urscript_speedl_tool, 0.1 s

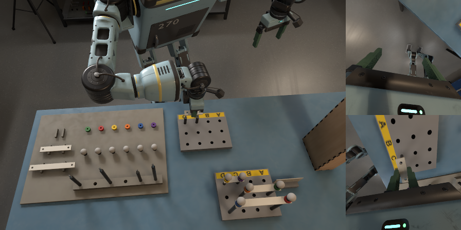R 83 810 520, 0 100 -1, 7 -1 -100, 21. L 396 694 802, 0 100 0, -90 0 -44, 110. Base. Camera 923, 0 85 53, 100 0 0

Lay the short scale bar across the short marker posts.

speedl(in_tool([-0.019, -0.002, 0.012, 0.00, 0.00, 0.00]), a=5) # right
rq_move(255) # right
speedl(in_tool([0.000, 0.000, 0.000, 0.00, 0.00, 0.00]), a=5) # left
rq_move(0) # left
set_base([0.000, 0.000, 0.00])
